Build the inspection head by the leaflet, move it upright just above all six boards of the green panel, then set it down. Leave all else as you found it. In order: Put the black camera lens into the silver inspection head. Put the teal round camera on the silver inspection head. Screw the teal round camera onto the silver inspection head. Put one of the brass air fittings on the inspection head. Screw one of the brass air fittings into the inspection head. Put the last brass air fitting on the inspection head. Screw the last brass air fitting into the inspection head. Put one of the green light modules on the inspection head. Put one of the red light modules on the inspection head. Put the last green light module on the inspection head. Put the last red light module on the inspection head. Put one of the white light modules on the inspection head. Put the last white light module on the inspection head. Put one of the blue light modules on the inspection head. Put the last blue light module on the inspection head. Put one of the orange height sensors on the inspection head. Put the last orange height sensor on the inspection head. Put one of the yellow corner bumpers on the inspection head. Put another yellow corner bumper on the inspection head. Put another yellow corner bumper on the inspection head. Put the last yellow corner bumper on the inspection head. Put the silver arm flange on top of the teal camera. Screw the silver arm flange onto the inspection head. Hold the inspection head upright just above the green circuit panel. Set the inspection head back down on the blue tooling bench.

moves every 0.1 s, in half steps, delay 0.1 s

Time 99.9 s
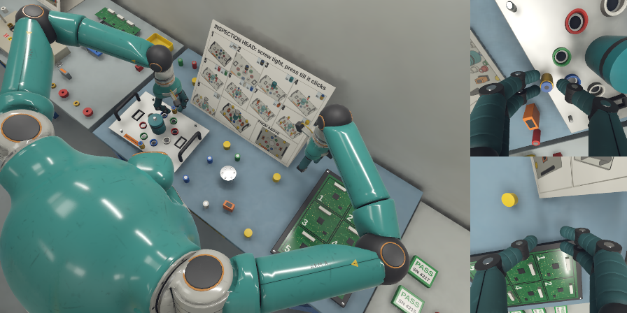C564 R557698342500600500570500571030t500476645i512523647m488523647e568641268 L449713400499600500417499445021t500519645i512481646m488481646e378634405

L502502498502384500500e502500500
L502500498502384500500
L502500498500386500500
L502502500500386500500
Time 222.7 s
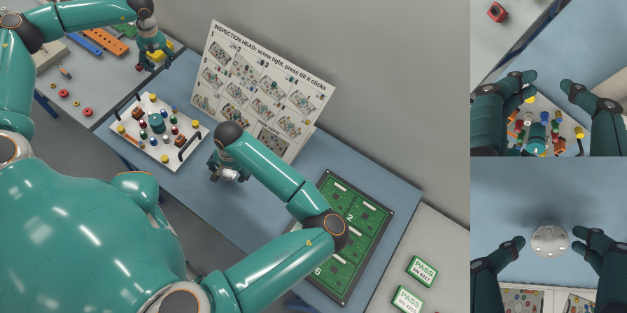C564 R498711338500600500411500546061t500460645i512539646m488539646e548653283 L437698432500600501599500513030t500524645i512477646m488477646e373631393

R500520500500500498500t500512500i500488500m500488500
R500512500t500511501i500489501m500489501
Rt500511500i500488500m500489500
R500502500t500510500i500489500m500489500
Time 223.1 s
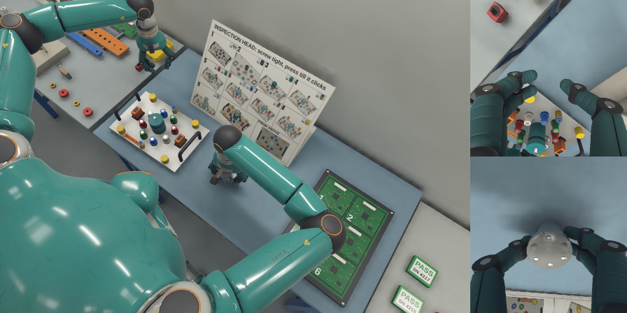C564 R497715338500600500411500546035t500474646i512526647m488526647e548655283 L437698432500600501599500513030t500524645i512477646m488477646e373631393

Rt500509497i500494498m500494498
Rt500518492i500487495m500488495
Rt500528486i500479491m500480492
Rt500526488
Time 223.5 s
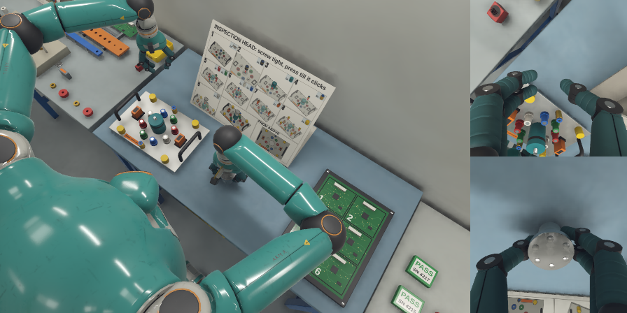C564 R497715338500600500411500546027t500479645i512523646m488522646e548656283 L437698432500600501599500513030t500524645i512477646m488477646e373631393

R498484502500494500500t500526488i500477491m500478492
R495458503500482500500
R483436515500464500500
R463426528498444500500
